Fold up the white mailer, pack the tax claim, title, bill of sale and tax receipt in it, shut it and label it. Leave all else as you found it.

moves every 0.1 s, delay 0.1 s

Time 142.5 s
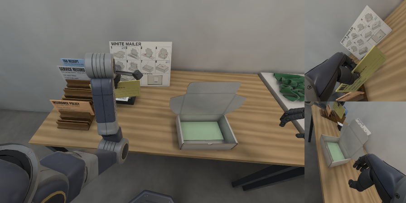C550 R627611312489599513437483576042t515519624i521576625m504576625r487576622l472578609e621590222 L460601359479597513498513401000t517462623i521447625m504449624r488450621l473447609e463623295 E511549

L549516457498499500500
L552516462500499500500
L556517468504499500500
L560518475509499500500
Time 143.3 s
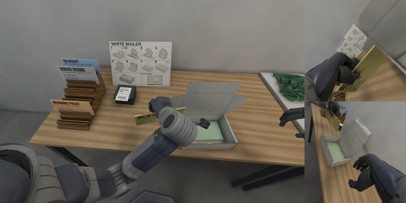C550 R627611312489599513437483576042t515519624i521576625m504576625r487576622l472578609e621590223 L510616333478593531501532405000t516462623i521447625m504449624r488450621l473447609e469632273 E511549

L565511490516500499500
L565507489516500499500t499476490i498515493m501506497
L565506489516500499500
L560511493514500500500
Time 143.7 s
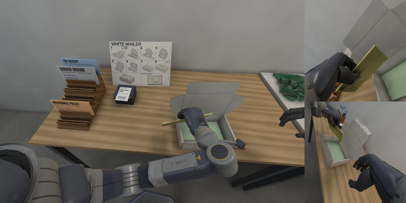C550 R627611312489599513437483576042t515519624i521576625m504576625r487576622l472578609e620590223 L543621329478580555501557418000t515462623i518447625m504449625r488451621l473447609e484625274 E511549

L552516497513501500500i503516493
L536519502509501499500
L520521507505500499500
L507515507502500499500
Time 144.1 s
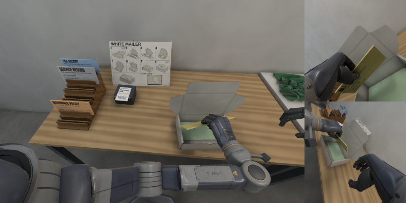C550 R627611312489599513437483576042t515519624i521576625m504576625r487576622l472578609e620590223 L562627328478570568500570428000t515462624i517447624m504449625r488451621l473447609e494618273 E511549

hold
L498500500
hold
hold
